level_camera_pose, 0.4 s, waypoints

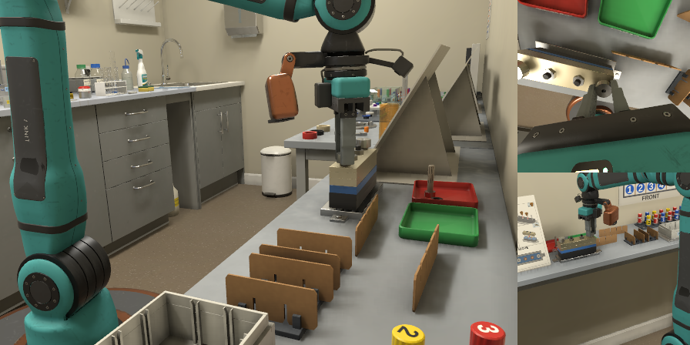R 131 146 688, 0 100 0, 4 0 -100, 26. Camera 244, -1 24 97, 100 4 0
R533536422500600500504500400026

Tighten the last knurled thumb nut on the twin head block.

R533536422500600500498500400020
